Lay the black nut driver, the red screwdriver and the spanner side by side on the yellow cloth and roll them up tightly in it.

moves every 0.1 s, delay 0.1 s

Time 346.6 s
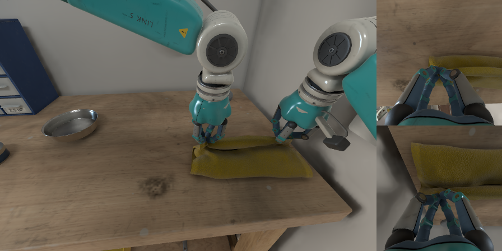C536 R559561319503595530427482566000t500495621i510500623m500505624r496500625e570541239 L512562317499598517568488572001t500505624i507500624m500491623r491500623e445480307

R502501476505500500500 L502501466
R502502474505500501500 L502503467
R502505471505500501500 L502506467
R503508469506500500500 L501508467
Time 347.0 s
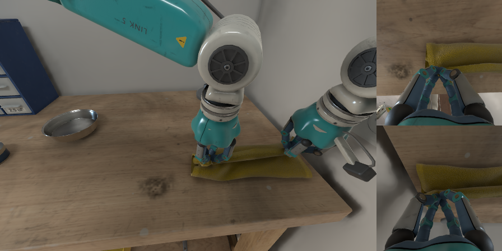C536 R559563308502593537427476564000t500495621i509500622m500505624r496500625e572546226 L513563303500598517568488572001t500505624i507500624m500491622r491500623e447482307

R503510469505500500500 L501510468
R502511470503500500500e499508462 L501512469
R502510476 L501510476
R501507483501500500500 L501507483
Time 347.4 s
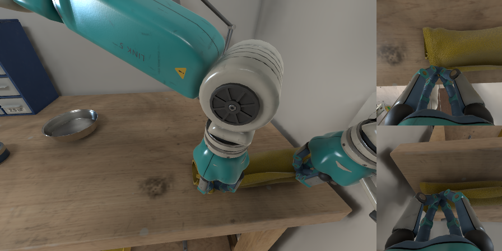C536 R560568296502591542427473563000t500495621i509500622m500505624r496500625e572550211 L513568291500599517568488572001t500505624i507500624m500491623r491500623e451486305

R501503492 L500503491
hold
R500499499
hold
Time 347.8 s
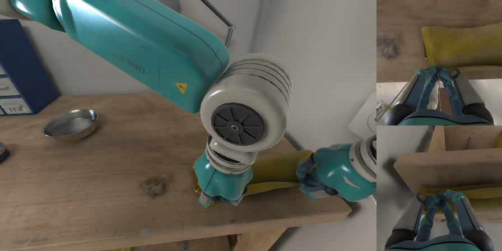C536 R560569294502591542427473563000t500495621i509500622m500505624r496500625e572550208 L513569289500599517568488572001t500505624i507500624m500491623r491500623e451487305

hold
hold
R500499500t500519485i467500472m500466467r538500465 Lt500474479i464500466m500534471r534500470
Rt500509492i478500484m500479481r523500480 Lt500486488i477500481m500522484r522500483
Rt500494500i498500497m500501495r499500494 Lt500504497i499500495m500502497r502500496
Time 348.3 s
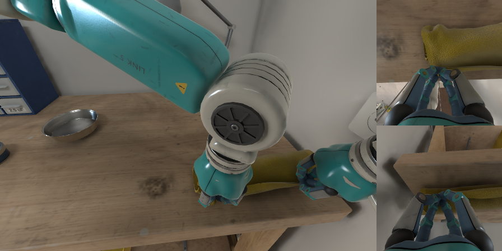C536 R560569294502591542427473563000t500495620i509500623m500506624r496500625e572550208 L513569289500599517568488572002t500505623i507500624m500490623r491500623e451487305

Rt500486503i509500501m500512500r486500498 Lt500513500i512500499m500491501r491500500
Rt500485504i510500501m500514501r484500499 Lt500515501i514500500m500491501r490500501
Rt500491503m500511502r489500501 Li514500501m500491501r490500501
Ri504500501m500505501 Lt500503501i506500501m500496501r496500501
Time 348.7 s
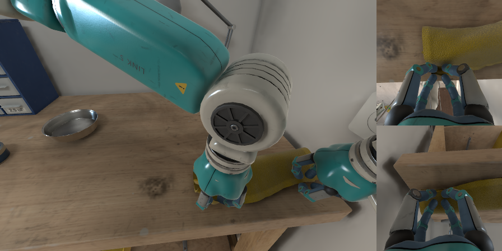C536 R560569294502591542427473563023t500481623i518500623m500517623r483500623e572550208 L513569289500599517568488572024t500519623i518500622m500482623r482500623e451487305

Ri501500500 L500499500501500500500i501500501m500499500
R500498497 L500498498t500497499i497500499m500504499r504500499
R500495493 L501495493t500492496i489500495m500512495r512500495
R500490488t500494500i507500500m500506500r494500500 L498490488r511500495
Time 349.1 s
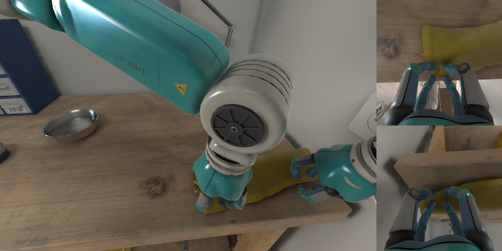C536 R560568293502591542427473563025t500481624i518500623m500519623r481500623e572550207 L513569288499598518568487572018t500516622i516500621m500485622r484500622e452487304

R500481484502500500500t500486499i515500500m500514499r485500500 L490484485499500500500t500504500i502500500m500498499r498500499
R499474483504500500500t500484499i517500500m500517499r483500500 L478478486497500500500t500518502i518500503m500481503r481500503
R497467486506500500500m500513500 L464472491496500500500t500523503i524500504m500474504r474500504
R496462491507500500500t500495500 L454469496495500500500t500516501i519500502
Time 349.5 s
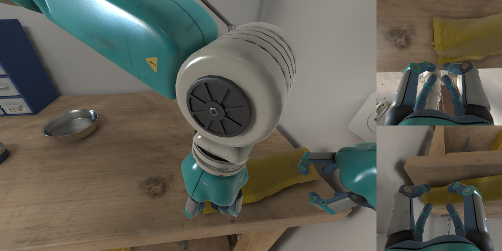C536 R559558287502588547427469561056t500465623i534500623m500534623r466500623e572551204 L504560283500599514568490572041t500529623i526500622m500475623r474500622e444482308

R496461492508500501500 L451468498495500500500
R496465493507500501500 L456472498496500500500m500495500e453476504
R497474495505500500500e494500506 L469479498497500500500e467480501
R498484498504500500500e462501498 L480486499
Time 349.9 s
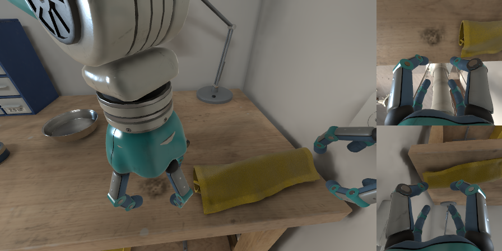C536 R558544285502583555427463558060t500464623i537500623m500537623r463500623e571550207 L486549283500600509568493573059t500536623i536500623m500464623r464500623e425472310

R500492499e433498491 L487491499498500500500
R500497498500501500500e450496493 L492495499
Re481497497
L501499500500500501500
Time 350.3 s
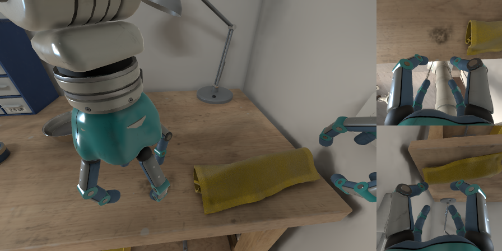C536 R558542285502582557427462557060t500464623i537500623m500537623r463500623e553550205 L482547283500600507568494573060t500536623i536500623m500463623r463500623e421470310

hold
hold
hold
hold
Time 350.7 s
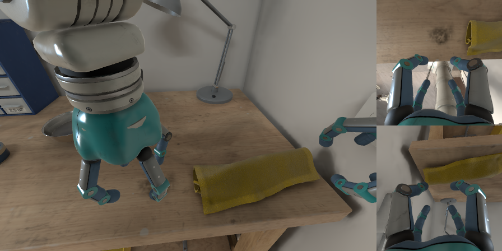C536 R558542285502582557428462557060t500464623i537500623m500537623r463500623e552550204 L482547283500600507568495573060t500536623i536500623m500463623r463500623e421470310

hold
L500499499
hold
hold
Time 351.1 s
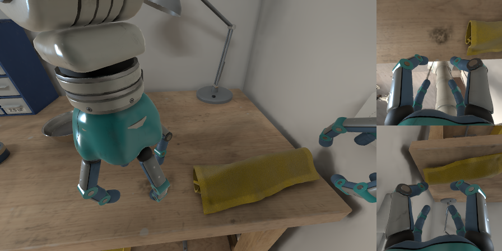C536 R558542285502582557428462558060t500464623i537500623m500537623r463500623e552550205 L482547283500600507568495573060t500536623i536500623m500463623r463500623e421470310

hold
hold
hold
hold
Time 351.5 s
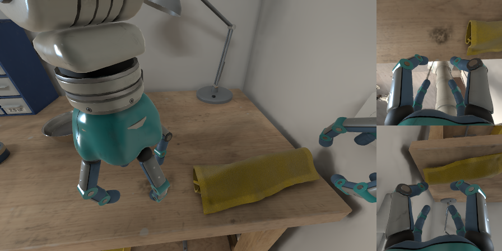C536 R558542285502582557428462558060t500464623i537500623m500537623r463500623e552550205 L482547283500600507568495573060t500536623i536500623m500463623r463500623e421470310

hold
hold
hold
hold
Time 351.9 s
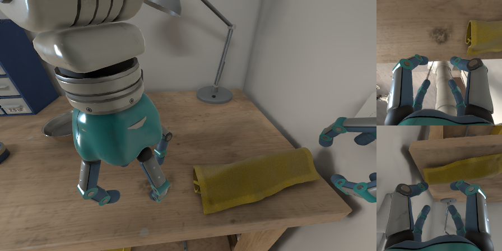C536 R558542285502582557428462558060t500464623i537500623m500537623r463500623e552550205 L482547283500600507568495573060t500536623i536500623m500463623r463500623e421470310

done
